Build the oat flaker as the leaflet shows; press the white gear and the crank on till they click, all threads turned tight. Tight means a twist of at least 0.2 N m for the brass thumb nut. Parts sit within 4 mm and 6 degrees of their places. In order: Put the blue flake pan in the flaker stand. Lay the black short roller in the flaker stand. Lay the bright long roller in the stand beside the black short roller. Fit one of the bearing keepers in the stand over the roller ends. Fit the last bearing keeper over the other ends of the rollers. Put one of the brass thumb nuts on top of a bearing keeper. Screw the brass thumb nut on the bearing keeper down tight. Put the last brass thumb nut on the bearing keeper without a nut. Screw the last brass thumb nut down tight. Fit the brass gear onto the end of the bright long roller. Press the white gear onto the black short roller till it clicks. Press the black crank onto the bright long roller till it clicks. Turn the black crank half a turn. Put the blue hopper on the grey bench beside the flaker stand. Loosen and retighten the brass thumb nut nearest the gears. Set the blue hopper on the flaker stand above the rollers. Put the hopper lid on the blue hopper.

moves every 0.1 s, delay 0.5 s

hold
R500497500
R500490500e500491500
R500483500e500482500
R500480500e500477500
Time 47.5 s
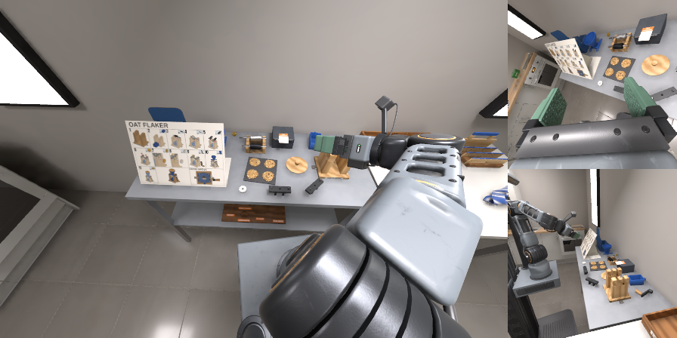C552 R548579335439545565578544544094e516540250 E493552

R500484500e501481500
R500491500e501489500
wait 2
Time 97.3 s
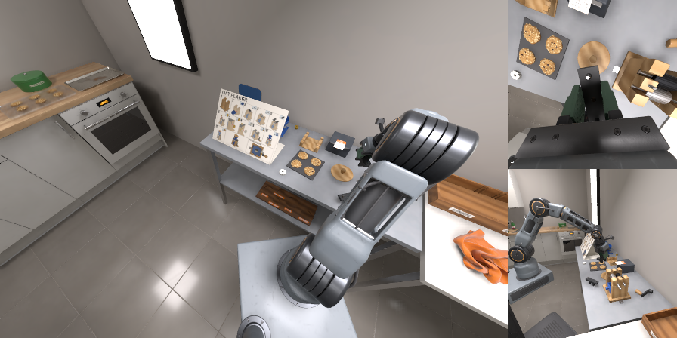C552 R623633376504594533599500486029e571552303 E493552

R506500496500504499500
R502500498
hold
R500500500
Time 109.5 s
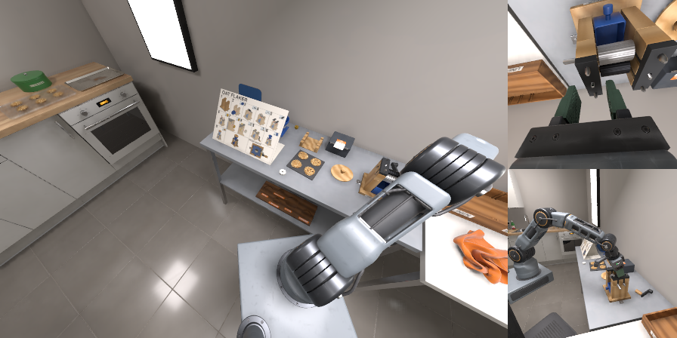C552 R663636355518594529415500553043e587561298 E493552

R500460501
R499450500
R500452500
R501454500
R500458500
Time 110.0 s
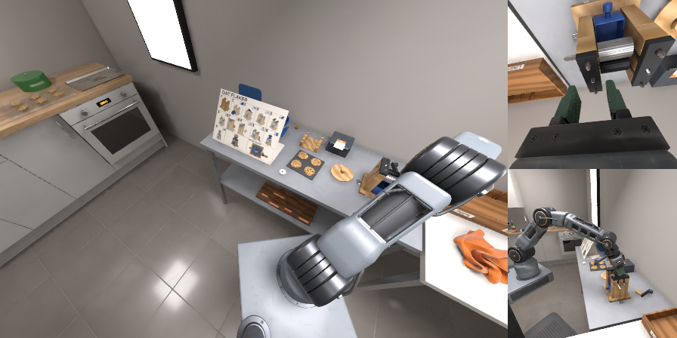C552 R663634354518594529415500553043e586560298 E493552

R500470500
R500483500
R500494500
R500498500
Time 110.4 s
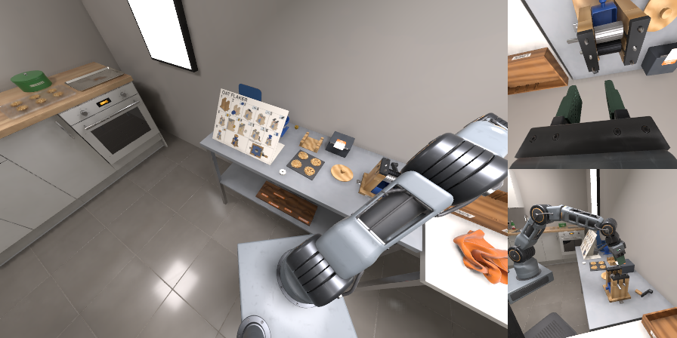C552 R663614355518594529416500554040e583557296 E493552

hold
hold
hold
B502500505
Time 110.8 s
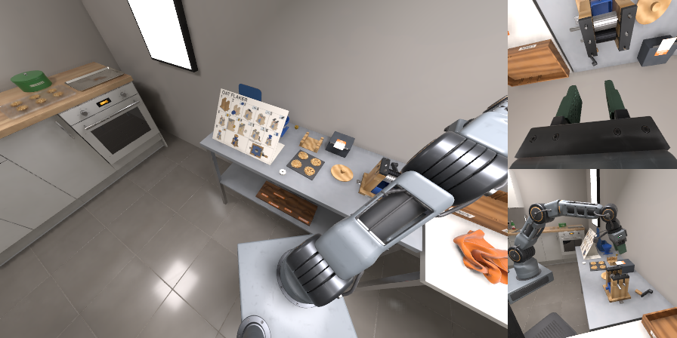C552 R663602354518594528416500554040e583556296 E493552

B506500513
R500500501 B512500524
R499500502 B516500533
R499500502500499500500 B520501542
R499500501 B524501550
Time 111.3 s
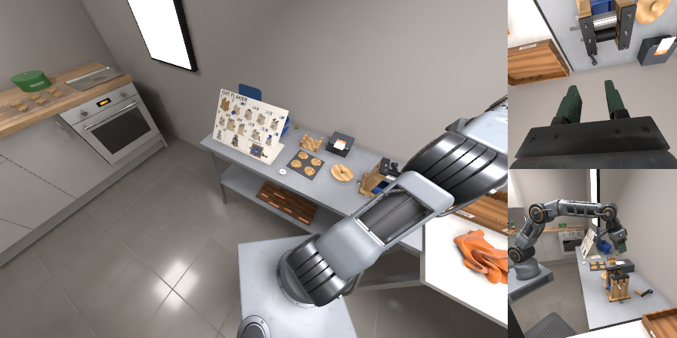C552 R663602355518594529416500554040e583556296 E493552

B528501557
B531502563
R499500501 B534502570
B537503575
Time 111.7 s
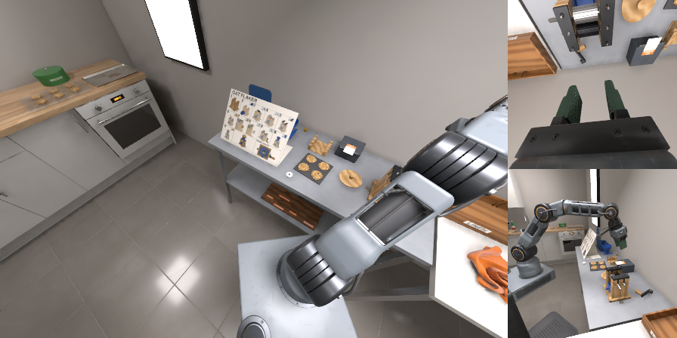C552 R663602355518594529415500553040e583556296 E493552

B538503577
B539503580
B540503580
B541503582
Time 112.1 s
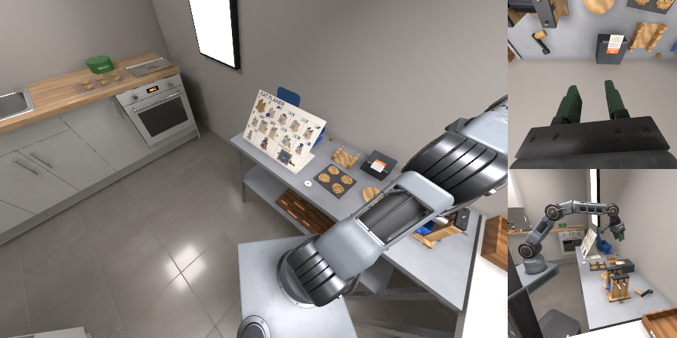C552 R663602355518594529415500553040e583556296 E493552

B540503582
B539503580
B538503577
B536503571
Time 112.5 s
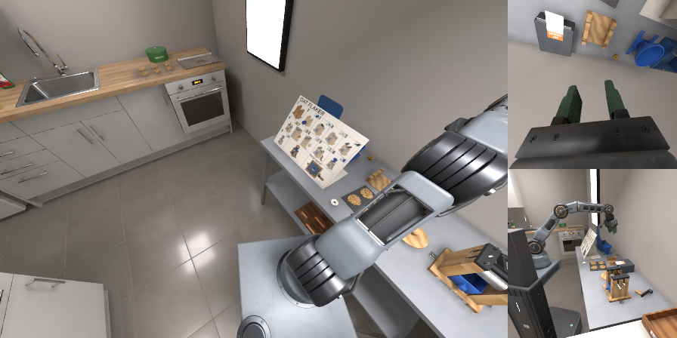C552 R663602355518594529415500553040e583556296 E493552

B534503567
B531502561
B527502552
B523502546
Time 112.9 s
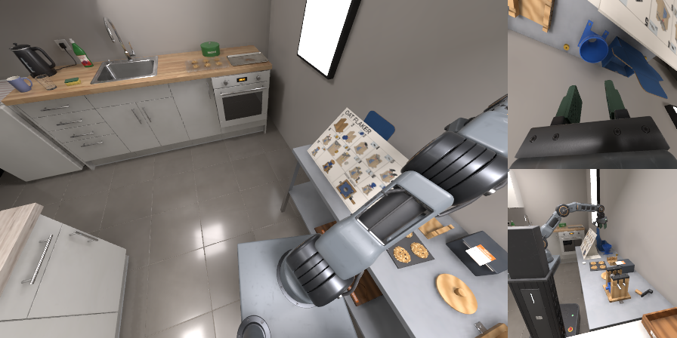C552 R663602355518594529415500553040e583556296 E493552

B519502539
R501500499 B515501530
B510501520
R501500498 B505501511
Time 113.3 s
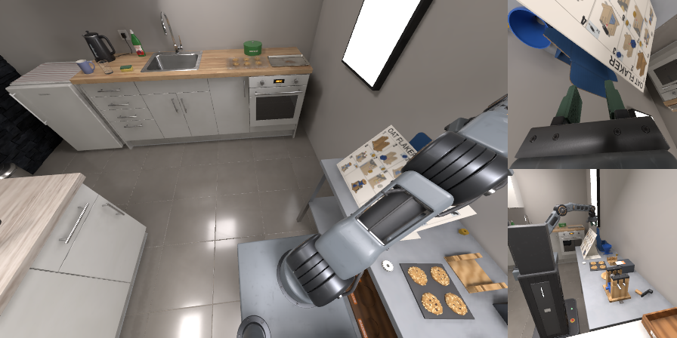C552 R663602355518594529415500553040e583556296 E493552

hold
hold
hold
hold
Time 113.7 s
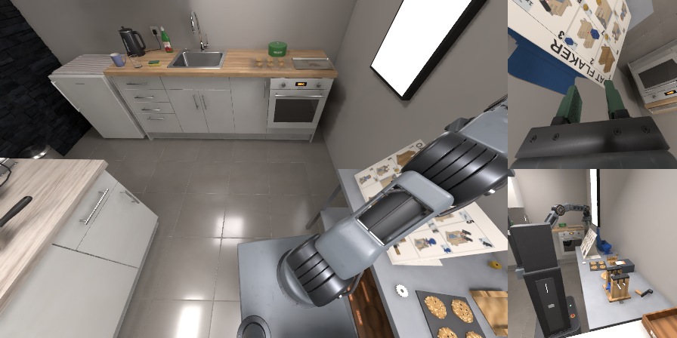C552 R663603355518594529415500553040e583556295 E493552

B501500499
B505500498
B512500495
B519500492
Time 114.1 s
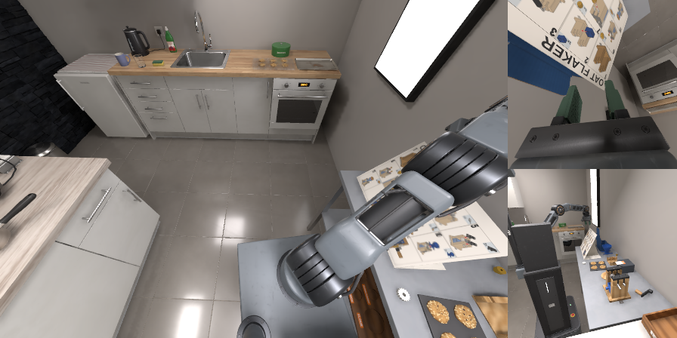C552 R663602355518594529415500553040e583556296 E493552

B526500487
B532499483
B538499480
B543499480
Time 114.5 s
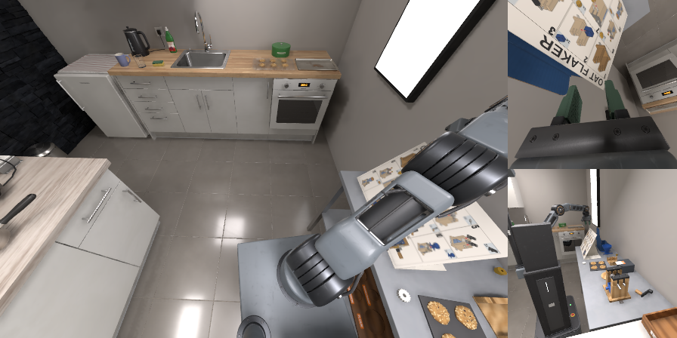C552 R663602355518594529415500553040e583556295 E493552

R500500500 B548499480
B554498477
B559498475
B563498475
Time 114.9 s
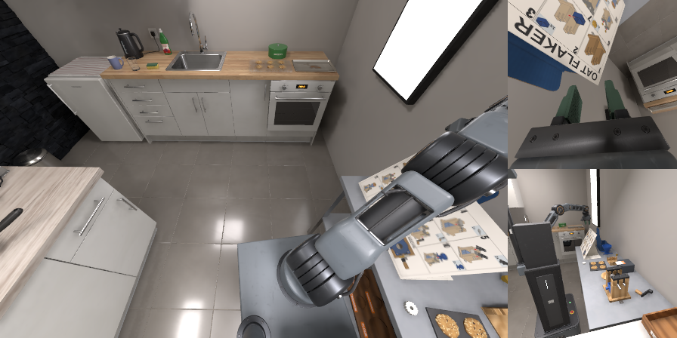C552 R663602355518594529415500553040e583556296 E493552

B565498476
B568497474
R501500500 B572497473
B573497475
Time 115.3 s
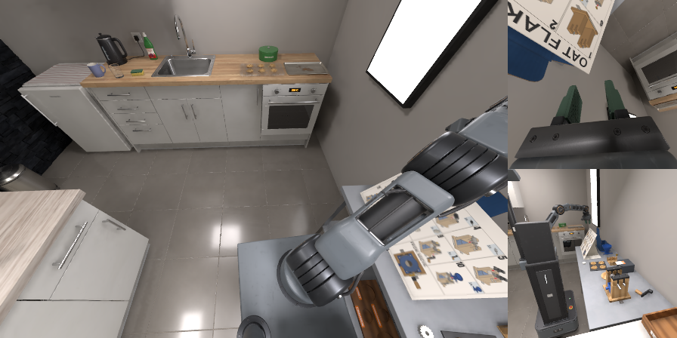C552 R663602354518594529415500553040e583556296 E493552

B573498477
B574497475
B574497474
B573497475
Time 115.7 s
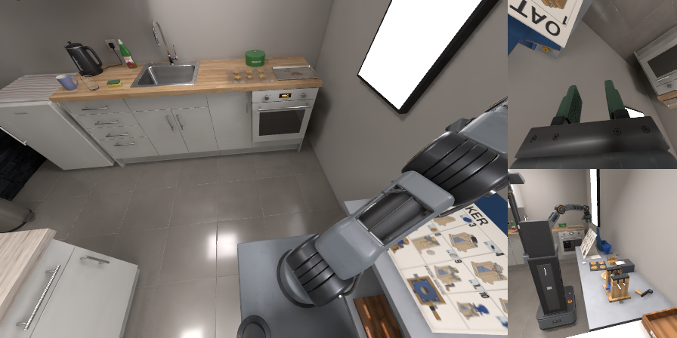C552 R664602354518594529415500553040e583556296 E493552

R500500499 B572498478
B570498477
B567498478
B563498478
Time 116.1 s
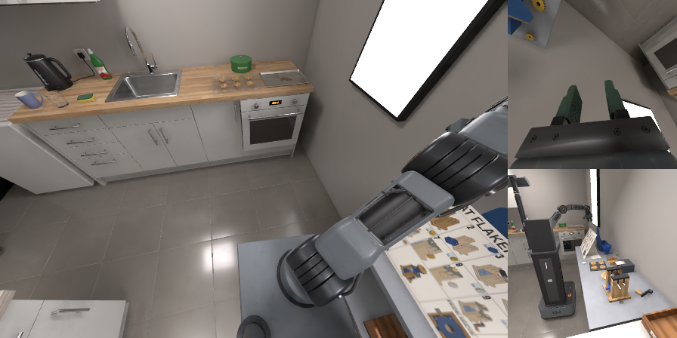C552 R664602354518594529415500553040e583556295 E493552

B560498480
B555498481
R500500500 B550499484
B545499486
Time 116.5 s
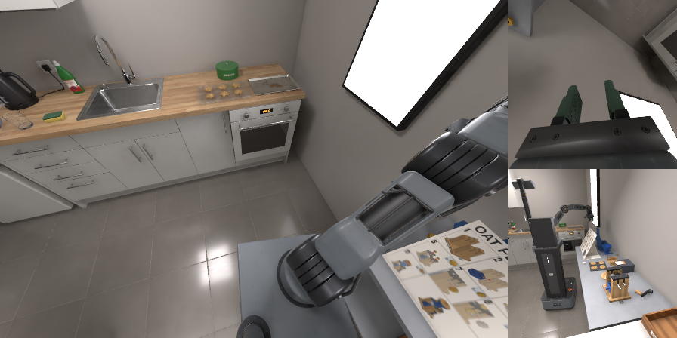C552 R664602354518594529415500553040e583556295 E493552

B541499487
B534499488
B528499491
B522499494
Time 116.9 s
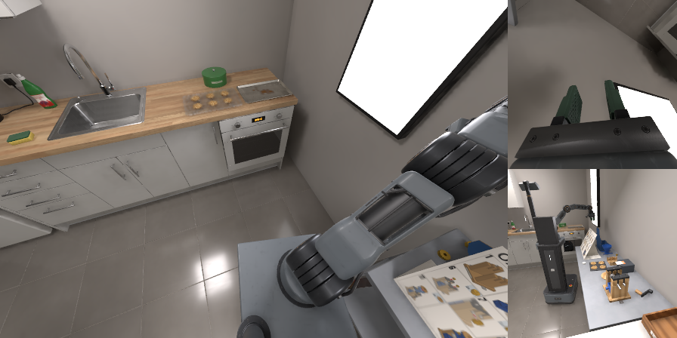C552 R664602354518594529415500553040e583556295 E493552

B515500497
B508500499
hold
hold
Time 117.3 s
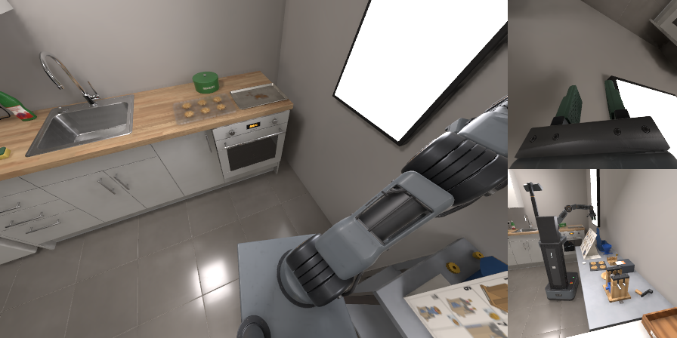C552 R663602355518594529415500553040e583556296 E493552

hold
hold
hold
hold
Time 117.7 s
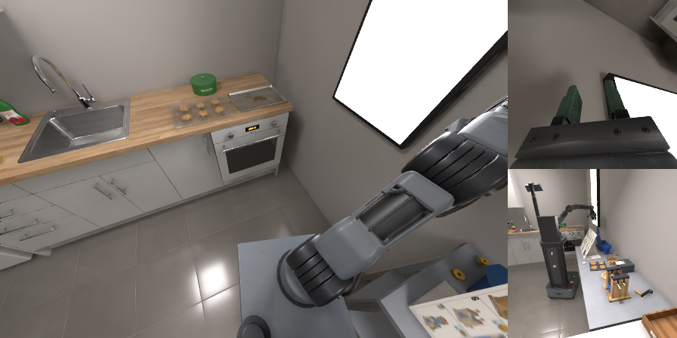C552 R663602355518594529415500553040e583556295 E493552

hold
hold
hold
E496499
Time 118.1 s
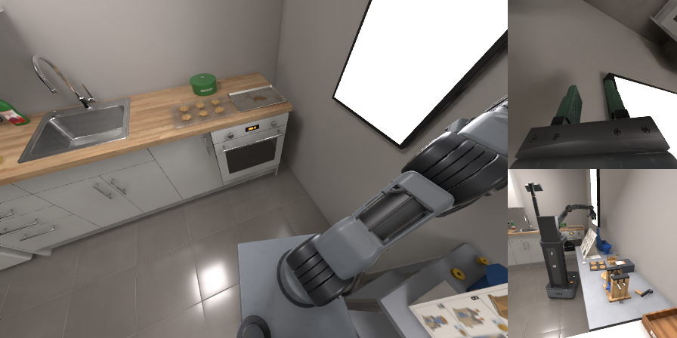C552 R663602355518594529415500553040e583556296 E493552

E482497
E459493
E432487
E404482
E379477
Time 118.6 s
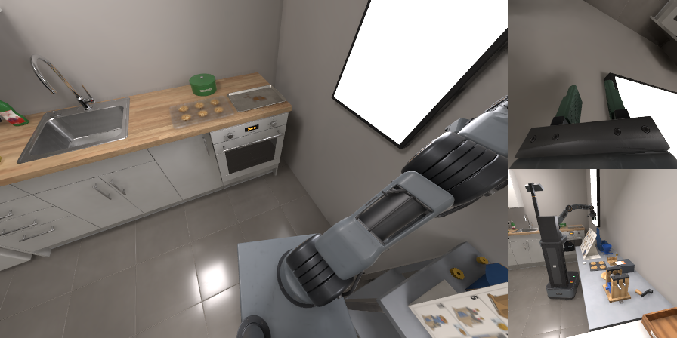C552 R663602355518594529415500553040e583556296 E493552

E359474
E342471
E331469
E325468
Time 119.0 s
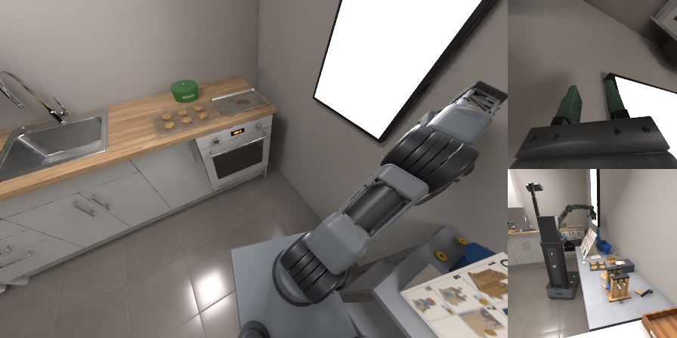C550 R638603382512594532407500536040e570557310 E482550

E325468
E331469
E343471
E359473
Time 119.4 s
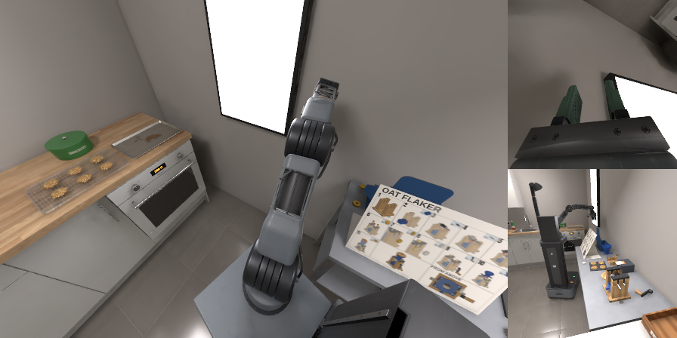C543 R528605434492594533403500476040e513559335 E448544

E380477
E405482
E433488
E461493
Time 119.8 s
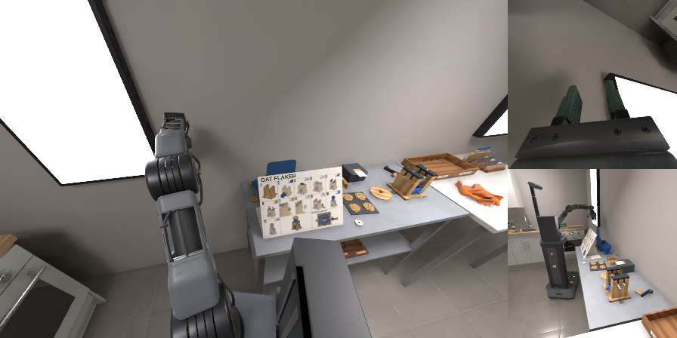C535 R383608398472594519445500417040e439562316 E405536

hold
hold
hold
hold
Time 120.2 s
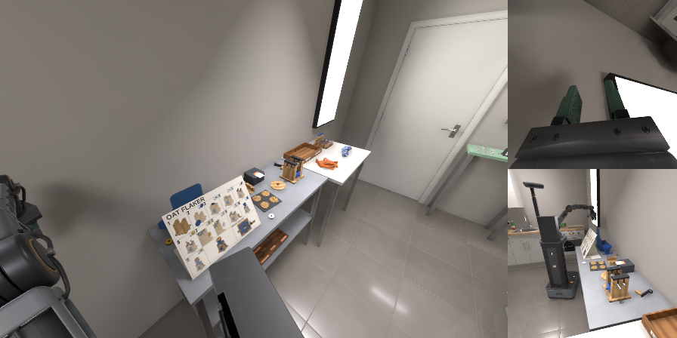C530 R316610319466594503492500400040e405564275 E376530

hold
hold
R507515516506492494500
R515530532512484488500
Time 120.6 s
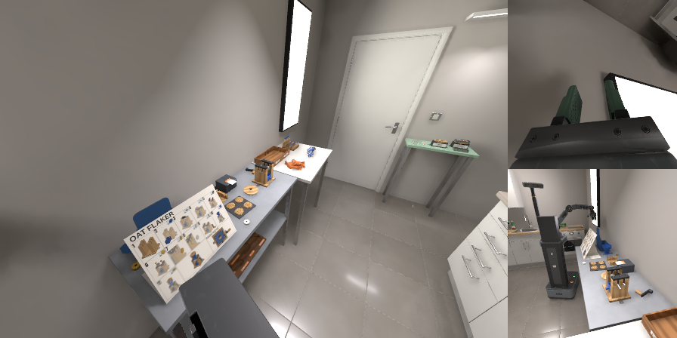C529 R308610301466594499502500400040e401564265 E370529

R517536539514482485500
R518535539514482485500
R518535538514481485500
R517535540515481485500
R516534539515481486500
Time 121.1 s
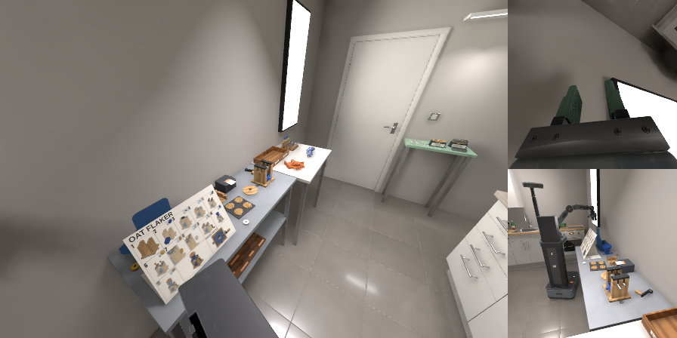C529 R311616307474596504514508401040e399567268 E370529

R517534538515481486500
R517534539515481485500
R516533539515482485500
R515533539515482486500
